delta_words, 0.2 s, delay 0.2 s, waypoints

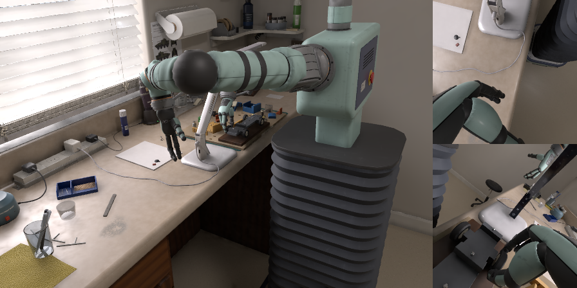R 27 567 1326, 13 98 -14, -55 -5 -84, 17, tips 14 19 105, 13 60 105, 6 37 53. L -115 441 908, 39 57 -72, 27 -82 -50, 81, tips 13 10 103, 18 -89 104, 3 -90 105. Base. Camera 612, -2 43 90, 100 4 0

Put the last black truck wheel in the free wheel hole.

R right 2 near 1 tipright 1 close 15t501510498i501490498m500500500 L right 0 tipaway 0 B500500500
